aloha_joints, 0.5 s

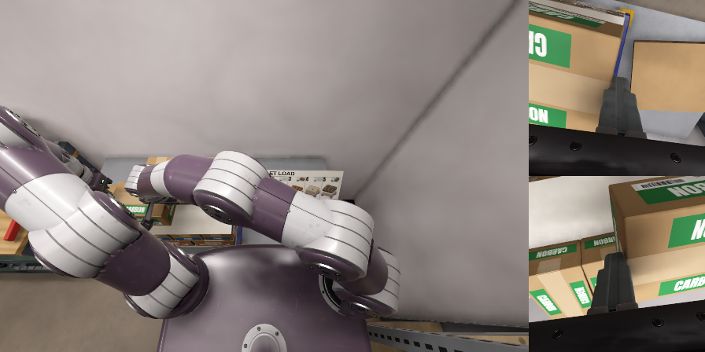R joints -67 37 28 63 -15 39 75, 306 303 463, 25 16 -95, -7 99 15, 0. L joints 52 24 21 97 3 40 -53, 308 492 465, 1 -5 -100, -2 100 -5, 0. Torso joints 926. Base. Head 0 58. Camera 10 4 1087, 53 0 -85, 0 -100 0
[0.901, 0.418, 0.370, 1.689, 0.050, 0.694, -0.921, 0.00, -1.175, 0.643, 0.480, 1.096, -0.267, 0.684, 1.316, 0.00, 0.926, 0.000, 0.000, 0.000, -0.001, 1.013]

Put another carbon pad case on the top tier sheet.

[0.900, 0.549, 0.452, 1.659, 0.082, 0.534, -0.936, 0.00, -1.170, 0.751, 0.541, 1.061, -0.319, 0.526, 1.361, 0.00, 0.926, 0.000, 0.000, 0.000, -0.003, 1.013]
